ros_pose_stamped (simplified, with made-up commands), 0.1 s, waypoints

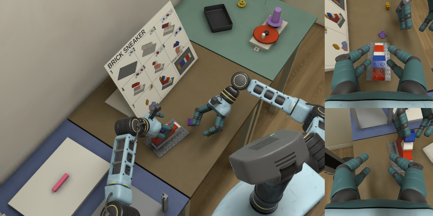R 448 -192 110, 0 82 -57, 100 1 0, 44, tips 19 -30 131, 19 30 131, -19 30 131, -19 -30 131. L 548 -92 115, 3 -71 -70, -100 -6 1, 38, tips 19 27 131, 19 -27 131, -19 -27 131, -19 27 131. Base. Camera -96 421 1446, 44 -35 -83, -64 -77 -2
right_pose: {position: {x: 0.4480, y: -0.1921, z: 0.1096}, orientation: {x: -0.625, y: -0.629, z: -0.327, w: 0.328}}
right_gripper: {position: 0.0436}
right_thumb: {thumb_x: 0.0186, thumb_y: -0.0297, thumb_z: 0.1313}
right_index: {index_x: 0.0186, index_y: 0.0300, index_z: 0.1314}
right_middle: {middle_x: -0.0186, middle_y: 0.0302, middle_z: 0.1309}
right_ring: {ring_x: -0.0186, ring_y: -0.0296, ring_z: 0.1313}
left_pose: {position: {x: 0.5477, y: -0.0923, z: 0.1149}, orientation: {x: 0.673, y: -0.632, z: 0.277, w: 0.268}}
left_gripper: {position: 0.0379}
left_thumb: {thumb_x: 0.0186, thumb_y: 0.0271, thumb_z: 0.1309}
left_index: {index_x: 0.0186, index_y: -0.0270, index_z: 0.1309}
left_middle: {middle_x: -0.0186, middle_y: -0.0272, middle_z: 0.1310}
left_ring: {ring_x: -0.0186, ring_y: 0.0270, ring_z: 0.1309}
base: {forward: 0.0000, left: 0.0000, turn_left: 0.000}

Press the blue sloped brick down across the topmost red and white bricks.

right_pose: {position: {x: 0.4478, y: -0.1917, z: 0.1096}, orientation: {x: -0.625, y: -0.629, z: -0.327, w: 0.328}}
right_gripper: {position: 0.0432}
right_thumb: {thumb_x: 0.0186, thumb_y: -0.0295, thumb_z: 0.1312}
right_index: {index_x: 0.0186, index_y: 0.0296, index_z: 0.1313}
right_middle: {middle_x: -0.0186, middle_y: 0.0298, middle_z: 0.1312}
right_ring: {ring_x: -0.0186, ring_y: -0.0295, ring_z: 0.1314}
left_pose: {position: {x: 0.5473, y: -0.0892, z: 0.1349}, orientation: {x: 0.673, y: -0.632, z: 0.277, w: 0.267}}
left_gripper: {position: 0.0153}
left_thumb: {thumb_x: 0.0186, thumb_y: 0.0144, thumb_z: 0.1309}
left_index: {index_x: 0.0186, index_y: -0.0155, index_z: 0.1308}
left_middle: {middle_x: -0.0186, middle_y: -0.0147, middle_z: 0.1310}
left_ring: {ring_x: -0.0186, ring_y: 0.0150, ring_z: 0.1309}
base: {forward: 0.0000, left: 0.0005, turn_left: 0.000}
